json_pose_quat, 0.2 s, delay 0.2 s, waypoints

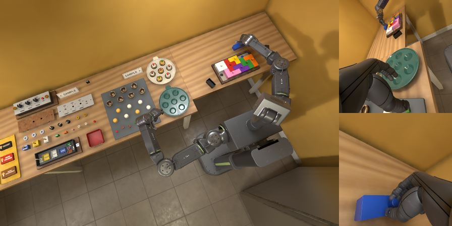R 707 -394 869, 6 -2 -100, 83 -55 6, 15, tips 11 18 104, 17 44 104, 4 49 105, -7 27 56, -16 28 53. L 354 450 973, 0 0 -100, -49 87 0, 53, tips 13 -7 105, 18 -73 106, 3 -73 105, -7 -28 56, -16 -28 52. Base. Camera 3 449 2175, 28 -6 -96, -38 -93 -5
{"right": {"position": [0.707, -0.394, 0.869], "rotation": [0.024, 0.880, 0.474, 0.020], "gripper": 0.015, "thumb": [0.011, 0.018, 0.104], "index": [0.017, 0.044, 0.104], "middle": [0.004, 0.049, 0.105], "ring": [-0.007, 0.027, 0.056], "little": [-0.016, 0.028, 0.053]}, "left": {"position": [0.354, 0.450, 0.973], "rotation": [0.002, -0.254, 0.967, 0.000], "gripper": 0.053, "thumb": [0.013, -0.007, 0.105], "index": [0.018, -0.073, 0.106], "middle": [0.003, -0.073, 0.105], "ring": [-0.007, -0.028, 0.056], "little": [-0.016, -0.028, 0.052]}, "base": [0.000, 0.000, 0.000]}

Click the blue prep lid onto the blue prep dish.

{"right": {"position": [0.706, -0.394, 0.865], "rotation": [0.023, 0.880, 0.474, 0.020], "gripper": 0.000, "thumb": [0.012, 0.032, 0.104], "index": [0.017, 0.039, 0.102], "middle": [0.003, 0.050, 0.106], "ring": [-0.008, 0.027, 0.057]}, "left": {"index": [0.017, -0.074, 0.106], "ring": [-0.007, -0.027, 0.057], "little": [-0.016, -0.028, 0.053]}}
